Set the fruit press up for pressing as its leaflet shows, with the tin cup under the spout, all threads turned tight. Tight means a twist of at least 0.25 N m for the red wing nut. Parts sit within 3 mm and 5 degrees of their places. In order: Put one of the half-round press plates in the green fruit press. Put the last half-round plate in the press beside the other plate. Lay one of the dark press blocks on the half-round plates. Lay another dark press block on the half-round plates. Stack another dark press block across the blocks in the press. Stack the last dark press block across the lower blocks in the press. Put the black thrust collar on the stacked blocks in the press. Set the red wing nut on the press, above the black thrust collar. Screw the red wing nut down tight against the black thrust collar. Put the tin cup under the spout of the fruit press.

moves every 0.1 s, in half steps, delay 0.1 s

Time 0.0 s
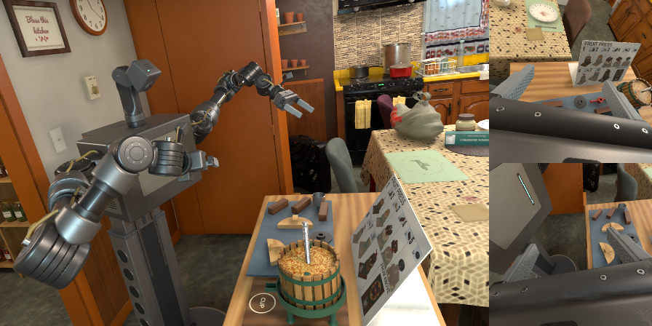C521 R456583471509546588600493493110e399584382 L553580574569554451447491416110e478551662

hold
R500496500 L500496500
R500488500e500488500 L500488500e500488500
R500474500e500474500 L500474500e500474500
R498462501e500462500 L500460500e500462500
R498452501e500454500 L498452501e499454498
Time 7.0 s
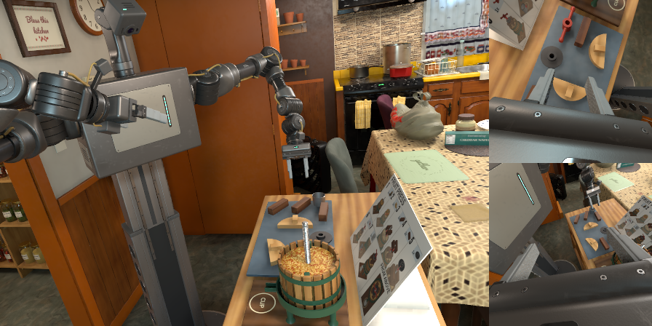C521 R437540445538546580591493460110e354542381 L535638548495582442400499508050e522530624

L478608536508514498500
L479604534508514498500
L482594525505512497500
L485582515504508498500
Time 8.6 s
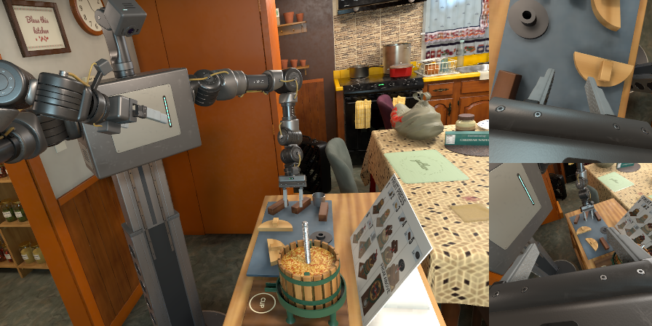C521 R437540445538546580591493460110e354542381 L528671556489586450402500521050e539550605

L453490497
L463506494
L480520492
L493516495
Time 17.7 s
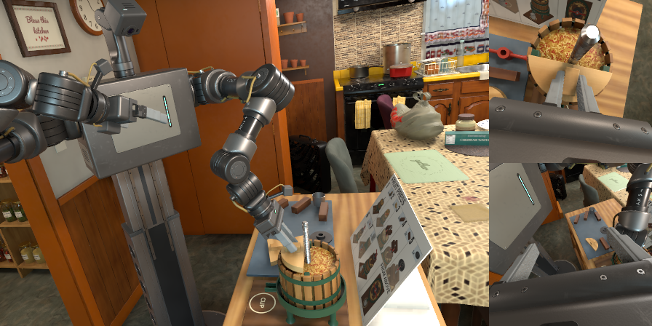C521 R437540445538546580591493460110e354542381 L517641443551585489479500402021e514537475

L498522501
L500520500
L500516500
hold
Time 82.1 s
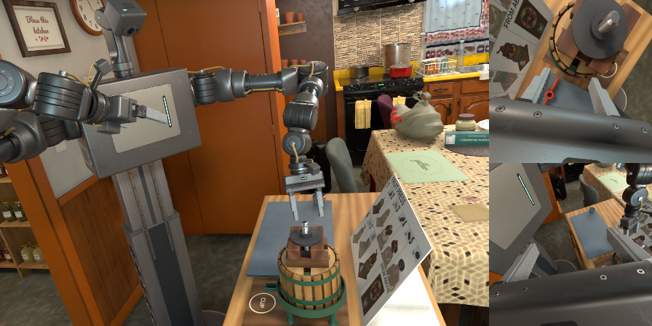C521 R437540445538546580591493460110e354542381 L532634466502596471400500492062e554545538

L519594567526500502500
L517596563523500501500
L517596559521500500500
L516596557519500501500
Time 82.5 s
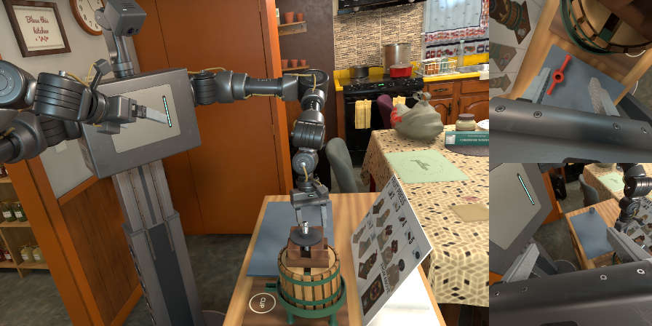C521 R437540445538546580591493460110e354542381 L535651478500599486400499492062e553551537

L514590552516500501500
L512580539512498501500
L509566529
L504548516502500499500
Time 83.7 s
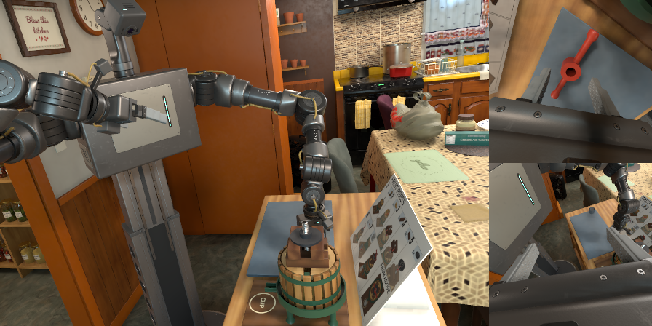C521 R437540445538546580591493460110e354542381 L539679491500600500400500491062e549567535

L499548498500500500486e486526482
L498540501
L500528500
L501514502
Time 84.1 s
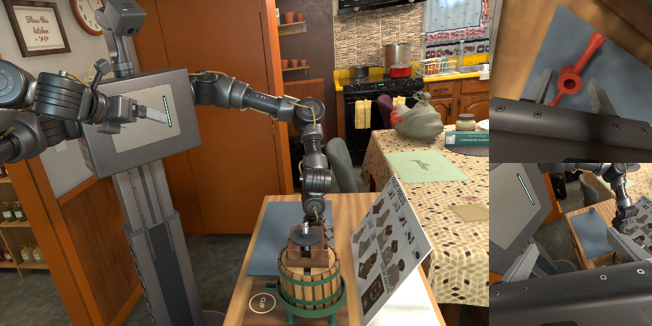C521 R437540445538546580591493460110e354542381 L539689490500600500400500491048e546573531

hold
hold
L500500500500500500460
L500500500500500500460
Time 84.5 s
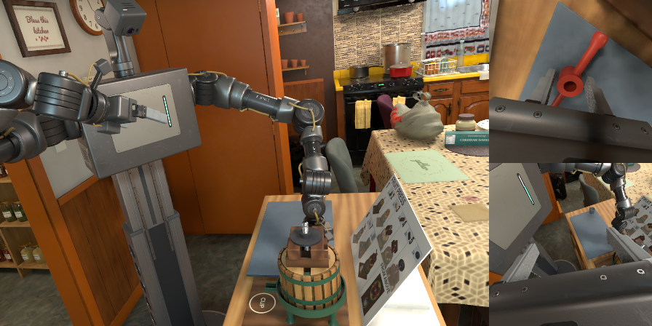C521 R437540445538546580591493460110e354542381 L539689490500600500400500491035e546573531

L500500500500500500465
hold
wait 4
L500480500
L499458498
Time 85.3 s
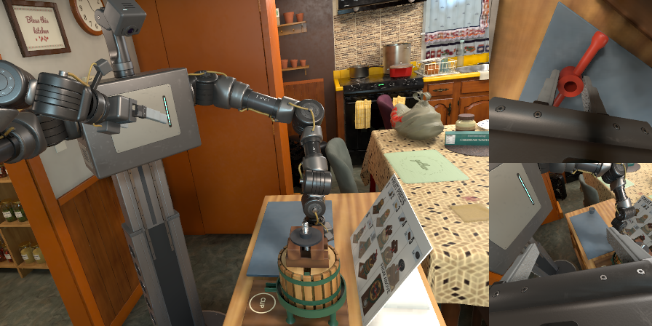C521 R437540445538546580591493460110e354542381 L539689490500600500400500491035e546573531

L500430496500498500500
L497410495
L497394490500498500500
L495388487500496500500
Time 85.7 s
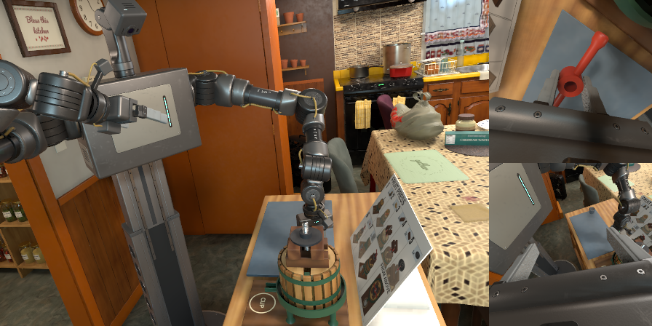C521 R437540445538546580591493460110e354542381 L538671489500600500400500490035e550562535

L493386483501494502500
L493386479501494502500e511430494
L491386473503492501500
L489388467502488499500
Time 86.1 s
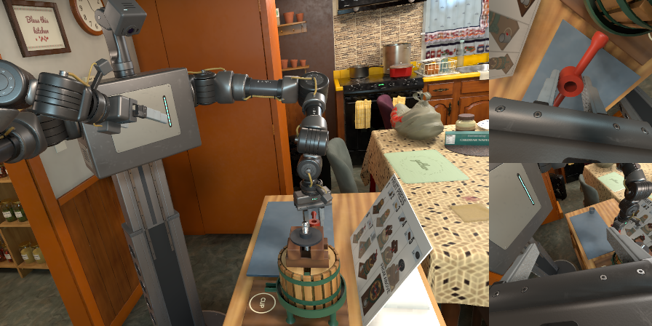C521 R437540445538546580591493460110e354542381 L537648485500600500401500486035e553548535

L486394456500482500500
L485400445500478500500e494432458
L480410432500472500500e483418437
L477420422500466500500e475424427
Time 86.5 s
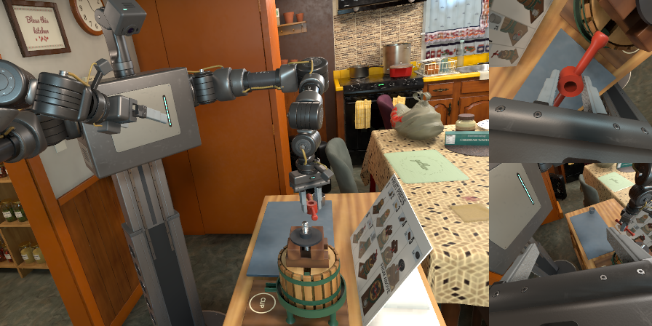C521 R437540445538546580591493460110e354542381 L535630477500600500404500473035e552539531

L474430416500462500500e467438425
L474440416500460500500e463446425
L474448416500460500500e457454423
L476452416500462500500
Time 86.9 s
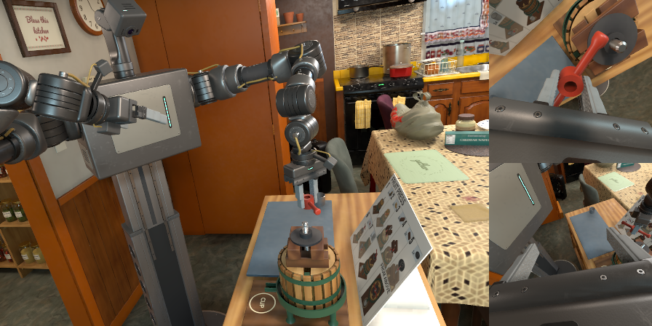C521 R437540445538546580591494460110e354542381 L530617460500600500415500448035e546526515

L477470422500466500500
L478484428500472500500e458490436
L484506448499482498500e466492452
L492516468499490498500e480504470
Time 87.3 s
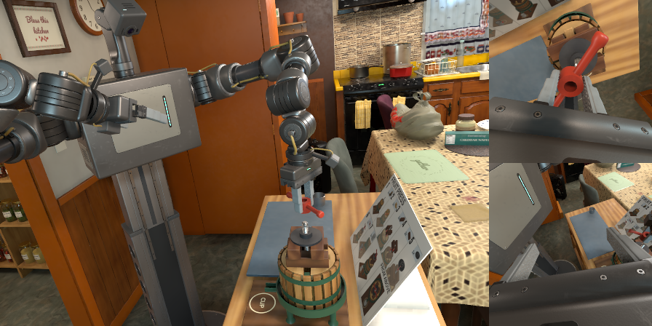C521 R437540445538546580591493460110e354542381 L525612443500600501429501429035e536521499

L496514488e493510488
L500506500e499502498
hold
hold
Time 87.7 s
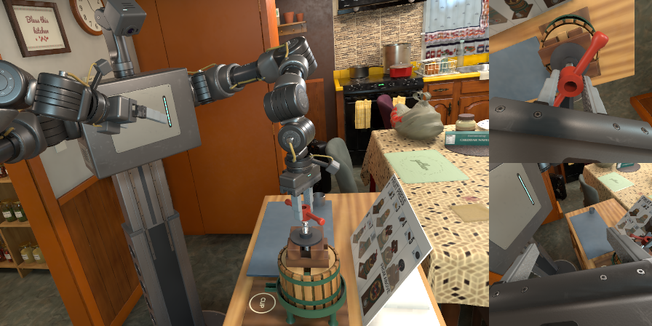C521 R437540445538546580591493460110e354542381 L525614441500600500430500428035e535522497

hold
L500504500
L501512502498502501500
L502518504
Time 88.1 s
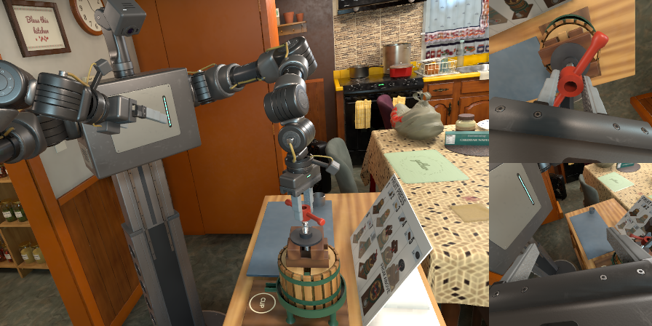C521 R437540445538546580591493460110e354542381 L525616441500600500430500429035e535522497

L502518504
L501516502
L498516501
L497514499
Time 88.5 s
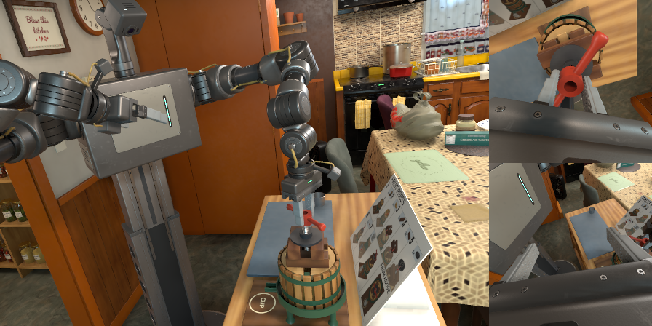C521 R437540445538546580591493460110e354542381 L525619442500600500430499429035e535525497

L498514501500506500500
L500506500500540500500
L501502502500576500500
L501502502500598500500
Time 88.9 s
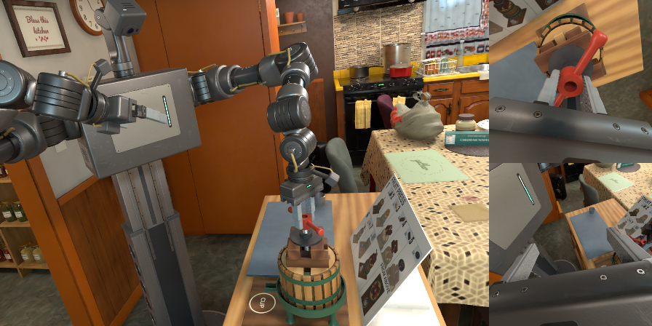C521 R437540445538546580591493460110e354542381 L525621442500600500414500450035e535525496

L501502502500602500500
L501502502500602500500
L501502502500600500500
L501502502500600500500e495494496
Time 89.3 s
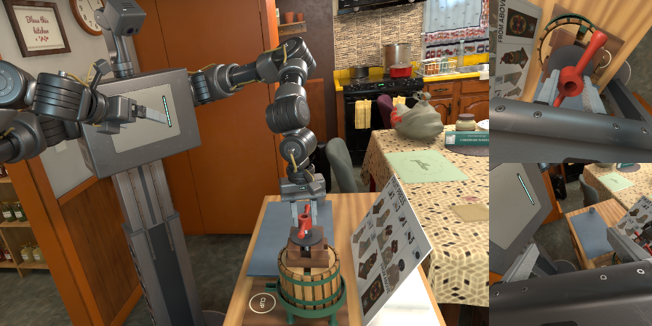C521 R437540445538546580591493460110e354542381 L525621442500600500402500520035e533521495

L501502502500602500500e504506503
L501502502500600500500
L501502502500600500500e500502500
L501502502500600500500
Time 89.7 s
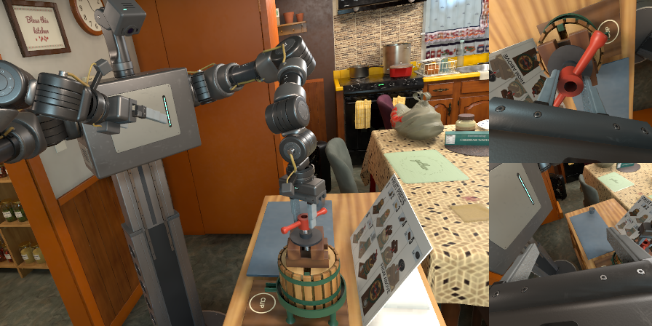C521 R437540445538546580591493460110e354542381 L525621442500600500432500574035e533521495

L501502502500602500500
L501502502500602500500
L501502502500594500500
L501502502500560500500
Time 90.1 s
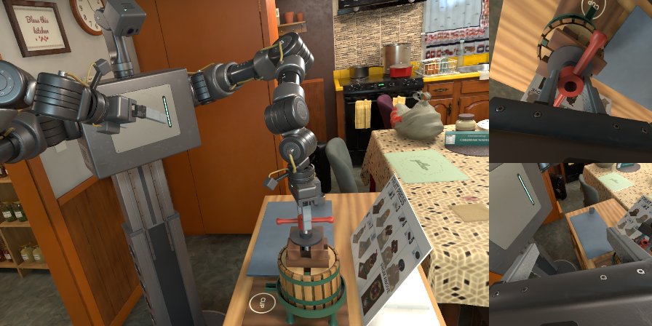C521 R437540445538546580591493460110e354542381 L525622442500600500505500600035e531518494

L501502502500524500500
hold
hold
L500500500500500500513
L500496500
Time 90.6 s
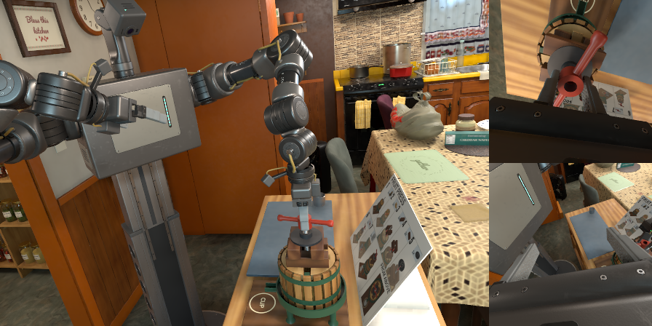C521 R437540445538546580591493460110e354542381 L525622442500600500517500599035e531517494

L500484500
L497470499
L492462493
L485464485500496500460
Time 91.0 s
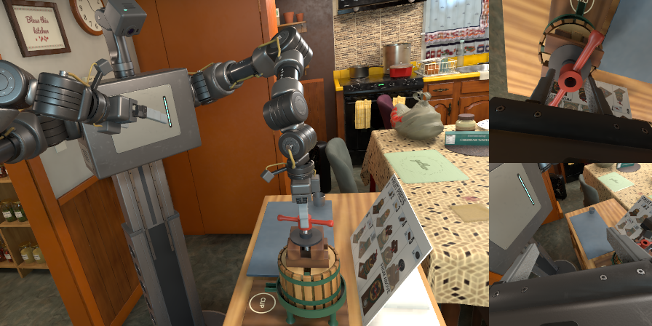C521 R437540445538546580591493460110e354542381 L524617441500600500516500599048e530514494

L473474471500488500460
L464488462500478500460
L464508462500472500472
L473526471500470500500
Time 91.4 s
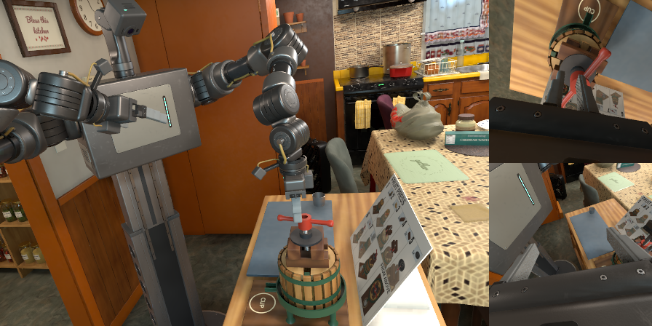C521 R437540445538546580591493460110e354542381 L518614435500600500503500600006e526514489

L480538488500470500500
L486540507500470500500
L485530531500470500500
L484516547500470500500
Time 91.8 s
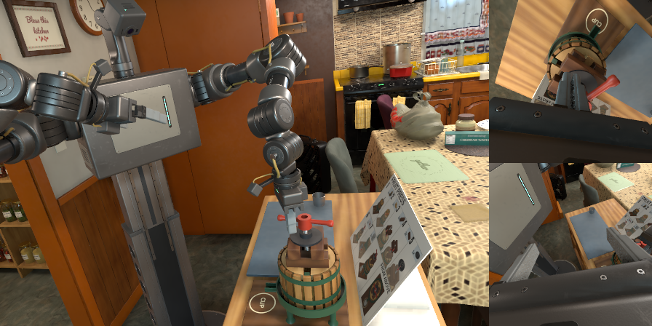C521 R437540445538546580591493460110e354542381 L514621435500600500482500598003e526520487

L493504565500470500500
L510500574500470500500
L540500572500470500500
L568502561500470500500
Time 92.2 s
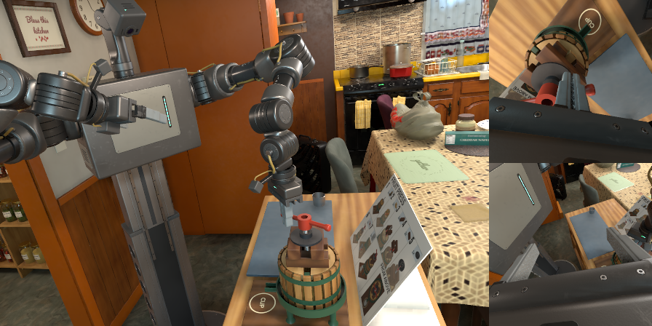C521 R437540445538546580591493460110e354542381 L516622449500600500461500592003e535521498

L589502528500470500500
L595502491500470500500
L577502448500470500500
L548502419500470500500
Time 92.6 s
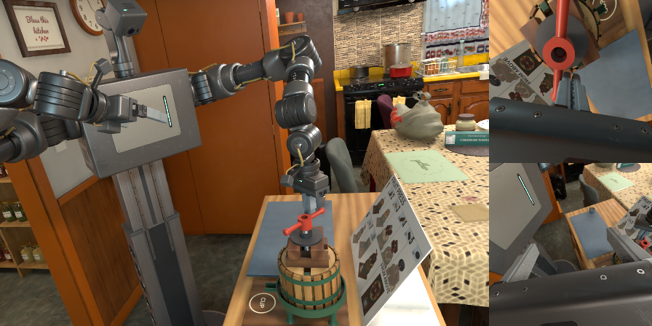C521 R437540446538546580591493460110e354542381 L534622449500600500442500581003e538523502

L504500405500470500500
L468500409500470500500
L433500433499472498500
L413500467499470498500
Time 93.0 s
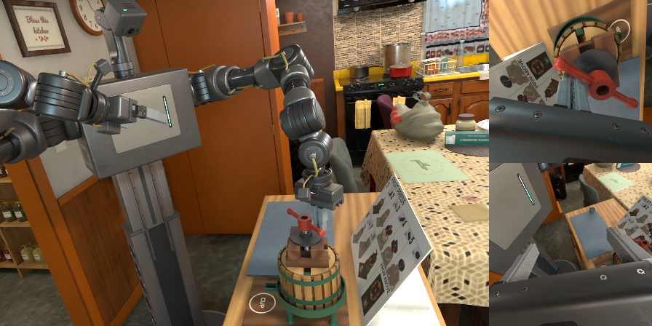C521 R437540445538546580591493460110e354542381 L529623431499600500426499567003e528528488

L409500512499470498500
L417502548500470500500
L449502579500472500500e543496547
L486500593500470500500e555492566
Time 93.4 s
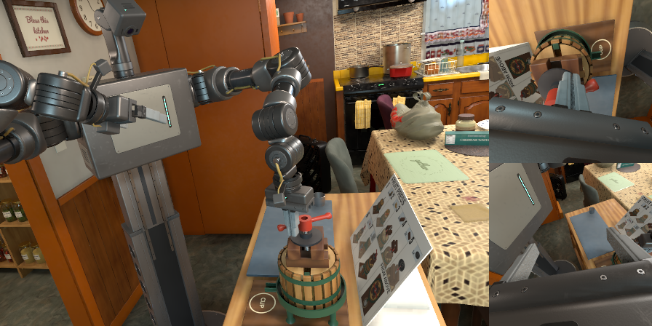C521 R437540445538546580591493460110e354542381 L514623436500600500415500553003e529528488

L530500591500470500500
L562502571501470502500
L587502536501470502500
L594502498501470502500
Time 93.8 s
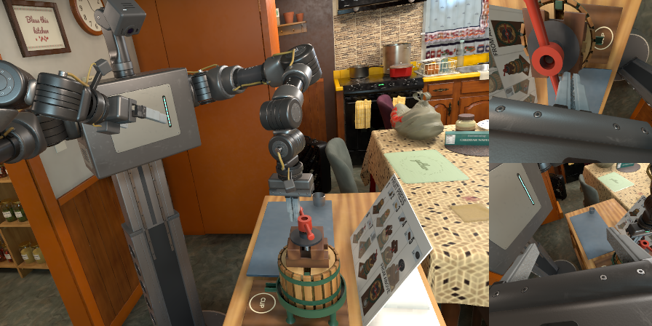C521 R437540445538546580591493460110e354542381 L524623452500600500405500531003e541528505

L581502457502470499500
L558502425502470499500
L514500407499470498500
L476500407499470498500
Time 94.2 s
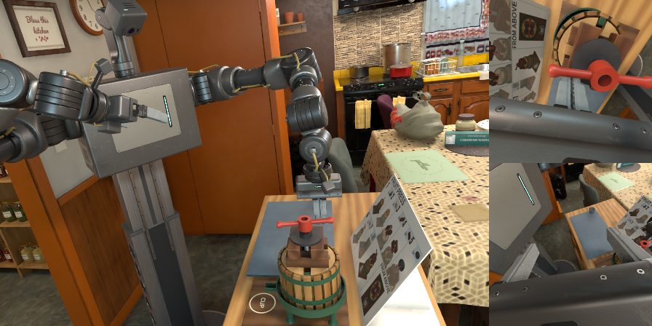C521 R437540445538546580591493460110e354542381 L536624443499600501401499512003e539530500

L439500428499470498500
L415500459499470498500
L408500501497470499500e491500491
L414500538498470501500e513484516
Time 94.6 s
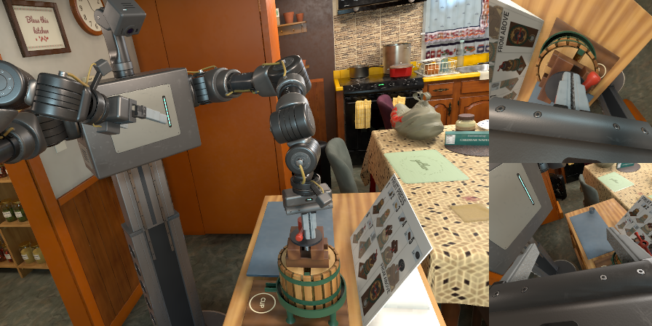C521 R437540445538546580591493460110e354542381 L521624431500600500401500488003e528533487

L444500574500470500500e535484540
L477502594500470500500e550494560
L520502594501470502500
L554502578501470502500
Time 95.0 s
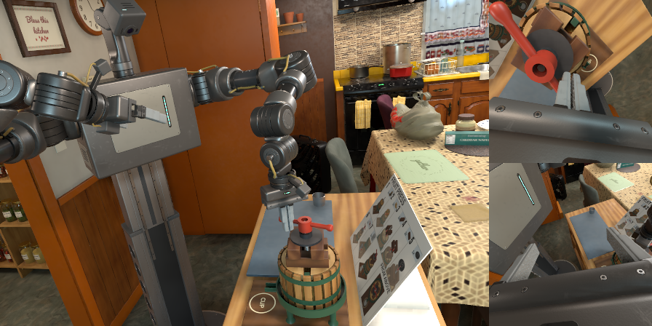C521 R437540445538546580591493460110e354542381 L515624447500600499405500467003e537531498

L581502543501470502500
L592502508501470502500
L585500464500470500500
L563500431502470499500
